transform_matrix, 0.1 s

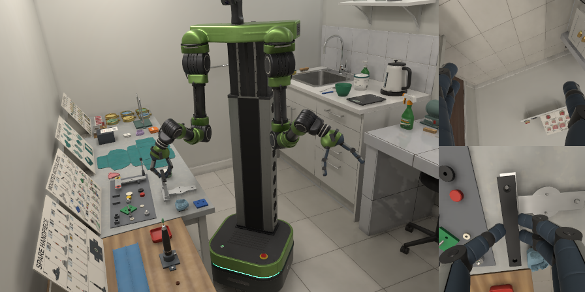R 480 -244 917, 0 -1 -100, -64 76 -1, 13, tips 0 -16 145, 12 15 147, -12 14 147. L 389 562 1030, 41 46 -79, -38 87 31, 126, tips 0 75 145, 12 -74 147, -12 -74 147. Base. Camera 1716 695 1705, -82 -41 -40, -42 90 -8
right matrix: -0.764 -0.645 0.004 0.480 -0.645 0.764 -0.012 -0.244 0.004 -0.011 -1.000 0.917; gripper: 0.013; thumb: 0.000 -0.016 0.145; index: 0.012 0.015 0.147; middle: -0.012 0.014 0.147
left matrix: -0.828 -0.384 0.409 0.389 -0.178 0.871 0.457 0.562 -0.532 0.305 -0.790 1.030; gripper: 0.126; thumb: 0.000 0.075 0.145; index: 0.012 -0.074 0.147; middle: -0.012 -0.074 0.147
base: 0.000 0.000 0.000

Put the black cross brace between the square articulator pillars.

right matrix: -0.764 -0.645 0.004 0.480 -0.645 0.764 -0.013 -0.245 0.005 -0.013 -1.000 0.911; gripper: 0.000; thumb: 0.000 -0.005 0.141; index: 0.012 0.005 0.144; middle: -0.012 0.005 0.144
